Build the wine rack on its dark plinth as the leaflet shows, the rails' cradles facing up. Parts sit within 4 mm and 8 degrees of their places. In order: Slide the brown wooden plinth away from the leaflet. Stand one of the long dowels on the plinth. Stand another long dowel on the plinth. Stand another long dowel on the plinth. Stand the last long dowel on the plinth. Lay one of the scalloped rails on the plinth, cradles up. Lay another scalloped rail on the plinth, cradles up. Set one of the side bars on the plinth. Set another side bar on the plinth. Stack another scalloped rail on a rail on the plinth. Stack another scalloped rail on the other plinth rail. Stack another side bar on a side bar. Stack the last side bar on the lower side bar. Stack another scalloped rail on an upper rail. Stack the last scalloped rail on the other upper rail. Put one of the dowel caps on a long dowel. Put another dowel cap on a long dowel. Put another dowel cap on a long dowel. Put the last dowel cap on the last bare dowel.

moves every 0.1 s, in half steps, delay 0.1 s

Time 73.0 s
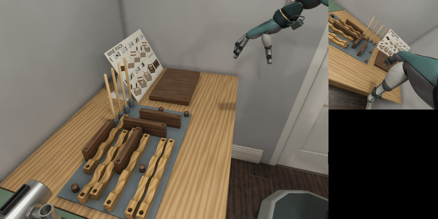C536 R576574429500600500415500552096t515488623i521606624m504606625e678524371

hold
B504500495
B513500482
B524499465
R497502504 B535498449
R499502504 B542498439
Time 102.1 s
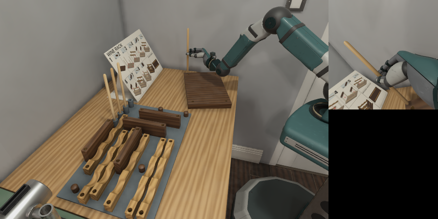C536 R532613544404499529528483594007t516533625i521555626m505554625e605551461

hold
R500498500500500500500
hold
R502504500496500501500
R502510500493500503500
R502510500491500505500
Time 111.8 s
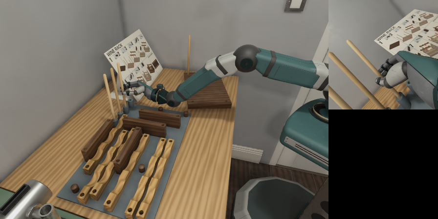C536 R447623457405500468468486594013t515531624i521559626m504558626e571574427

Rt500504500i500494500m500494500
Rt500502499i500497499m500499499
Rt501508497i499495497m501499498
Rt501513496i499493497m501498498
Rt501514496i499492497m500497498
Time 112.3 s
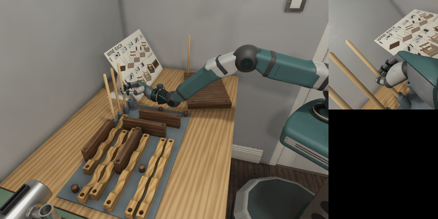C536 R447623457405500468468486594008t515533624i521556625m504555625e571574427

Rm500496498
hold
hold
R500476500
R500452500
R502436498
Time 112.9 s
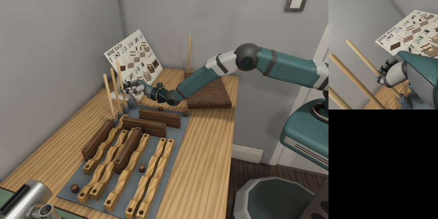C536 R447619458405500468468486594007t515533624i521556626m504555625e571573427

R505436495
R513442478500498500500
R525448457500496500500
R536454437502492500500
R542462425502492500500
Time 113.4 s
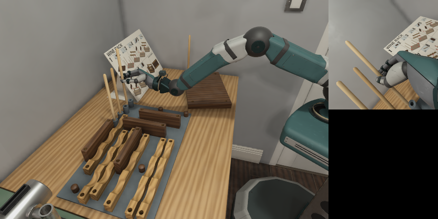C536 R452603449406500465465486593007t515533624i521556626m504555625e577554423

R545466420500490500500
R545466418500490500500
R545466416500488500500
R543468419500488500500
R535474430500490500500
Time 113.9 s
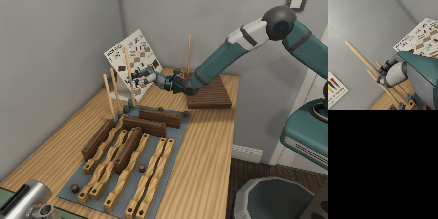C536 R464594430410500457458486589007t515533624i521556626m504555625e584541416

R526480447500492500500
R513490470
hold
R499500496
hold
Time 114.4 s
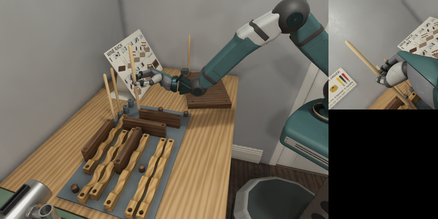C536 R469591421411500453454486588007t515533624i521556626m504555625e589535411

hold
hold
B497500496
B490500485
B480501471
R504498501 B470501457
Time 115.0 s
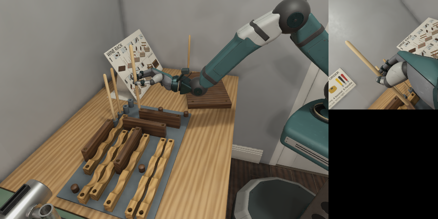C536 R470591424411500455456486588007t515533624i521556626m504555625e590535411

B462502447
R502498500 B456502438
R502498502 B453502433
B453503431
Ri500491496m500497499 B455503434
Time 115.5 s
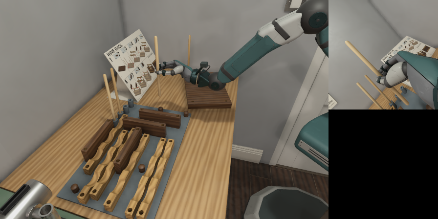C536 R493591445403500475476486596007t515533624i521556626m504555625e607535408

B460502442
B468501454
B478501466
R498502502 B488500481
hold
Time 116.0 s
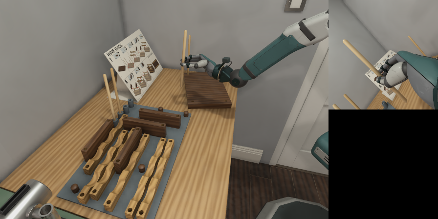C536 R518591461400500495495485599007t515533624i521555625m504555625e623535401

R498500500
R500500500
hold
hold
hold
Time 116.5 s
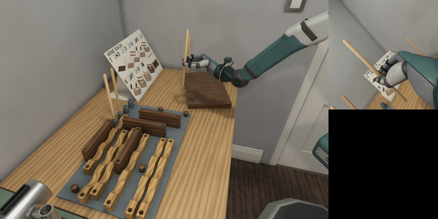C536 R519591461400500496496485599007t515533624i521555625m504555625e623535400

R515524510498502500500 B500500500
R531552521494506499500
R542574531492508497500
R548580534492508497500
R542572529492508499500
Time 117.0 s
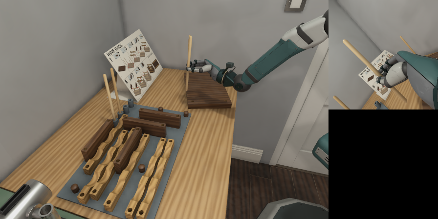C536 R526603466400502500500490599007t515533624i521555625m504555625e621540406

R533554523494506499500
R518530513t502513496i499493497m500496498
hold
hold
hold
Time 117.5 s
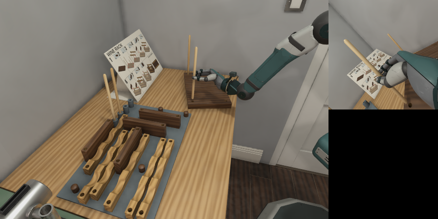C536 R531613470400502503503493600007t515533624i521556625m503555625e621543409

R502512500502500498500
R502522500504500499500
R502516500504500501500
hold
hold
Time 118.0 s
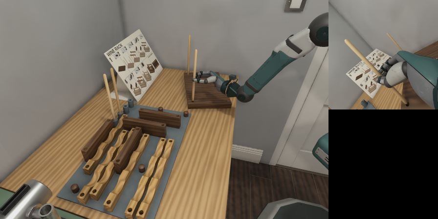C536 R531616470400503504504491600007t515533624i521556625m503555625e619546410

R500500500
R500502500
R500506500
R500510498502500500500
R498514498
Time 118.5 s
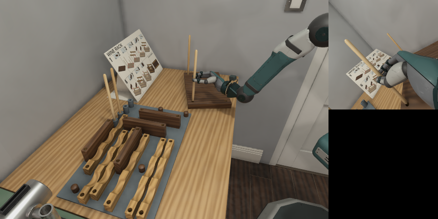C536 R531616470400502504504490599007t515533624i521556625m503555625e619546410

R500516500
hold
R500502500
R500500500
hold
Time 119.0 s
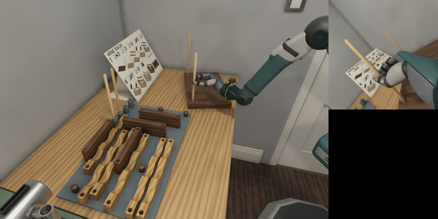C536 R531619470400502504503490599007t515533624i521556625m503555625e618548411

hold
R500508500
R500516500
R500520500
R500518500
R500512500
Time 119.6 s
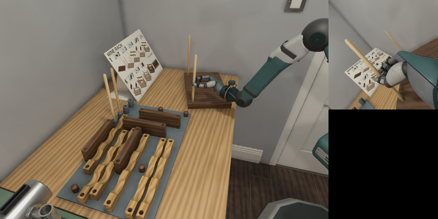C536 R531622470400502504503490599007t515533624i521556625m503555625e617550412

hold
hold
Rt501510497i500494498m501497499
Rt500503499i500498499m500499499
Rt500499500i500501500m500501500
Rt500497500i500503500m499503500
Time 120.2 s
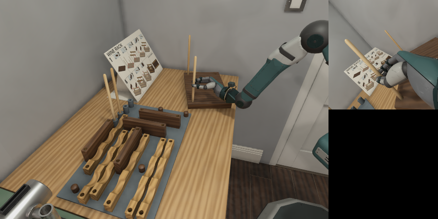C536 R531624470400502504503490599009t515532624i521557625m504556625e616552412

Rt500495500i500505500m500505500
Rt500489500i500512500m500514500
Rt500494500i500510500m501511500
hold
hold
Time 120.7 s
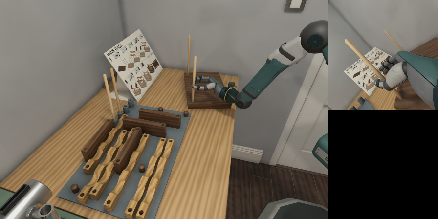C536 R531624470400502504503490599030t515524624i521568625m504568625e616552412

hold
R504500499
R517498494
R532494489500502500500
R543492484
R547492481500502500500
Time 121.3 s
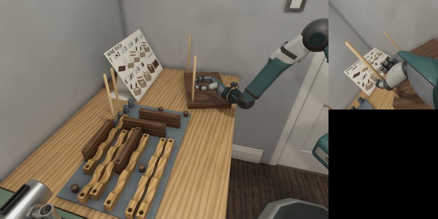C536 R535623469400502505504490599030t515524624i521569625m504569625e618550412

R545492483500502500500
R539492486500502502500
R522496491
hold
hold
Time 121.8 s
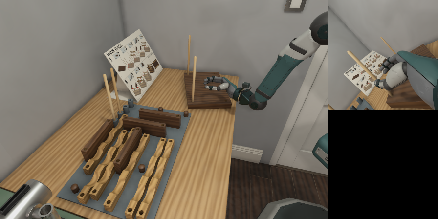C536 R545621465400502507507490599030t515524624i521569625m504569625e621545411

hold
hold
R503492505507502491500t500495500i500505500m500505500
R506484511517504484500
R508478513523504479500
R508476515526504476500m500502500
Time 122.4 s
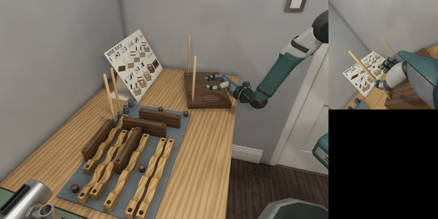C536 R546619466401509509507481598038t515520624i521574625m504573625e624542411

R507476517526504474500
R507474517526504474500
R509476518526504474500
R509474518526504474500
R507474517524504473500
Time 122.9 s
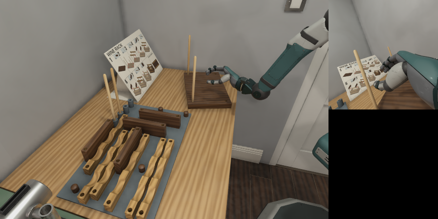C536 R548614471405528517504458591040t515519624i521574625m504575625e628536409

R508476515524504473500
R508476515526504474500
R507474517527504472500
R507476517525504471500
R508476515524502473500
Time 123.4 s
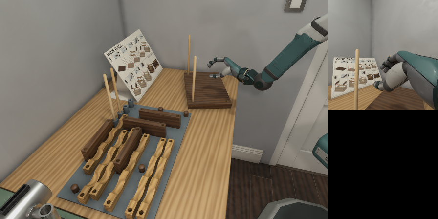C536 R551608476417547531492436576040t515519624i521574625m504575625e634530405

R506476515524502473500
R506474517525502471500
R507476517525502471500
R508476515524502473500
R506478515524502473500
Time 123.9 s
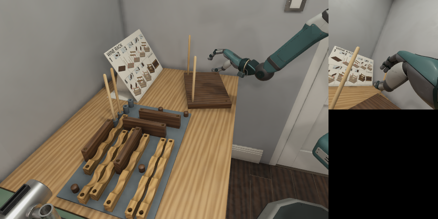C536 R553602481430557543477425562040t515519624i521574625m504575625e638526403

R506478517525502471500
R507478517525502471500
R508476515525500471500
R506476515525500471500
R506478515525500471500
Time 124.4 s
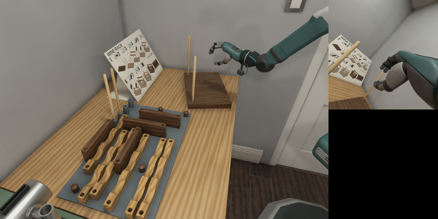C536 R555596486448562559455421542040t515519624i521574625m504575625e642523400

R507478517525500471500
R507478517525500471500
R506480515522500473500
R506480515522500473500
R507480517525500471500
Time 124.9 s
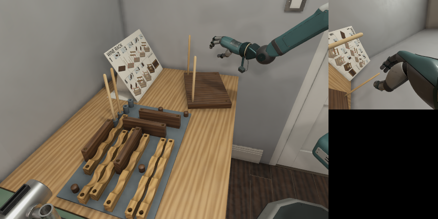C536 R557590491463559572436427526040t515519624i521574625m504575625e643522399

R507480517525500471500
R507480517525500471500
R507480517523500471500
R507480517523500471500
R507480517523500471500
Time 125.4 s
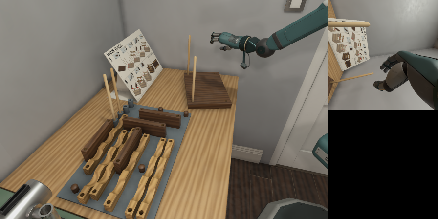C536 R560584496477549584419443511040t515519624i521574625m504575625e645521398

R507480517525500471500
R507480517525500471500
R507480517523500471500
R507480517523500471500
R510482516523500471500
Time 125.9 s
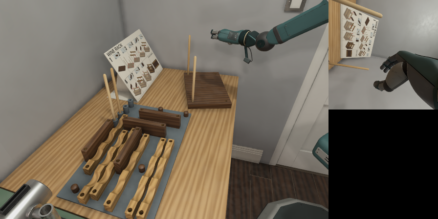C536 R562579501488533594406466500040t515519624i521574625m504575625e646520397

R509482518523500471500
R509480518523500471500
R509482518523500471500
R509482518523500471500
R509482520523500471500
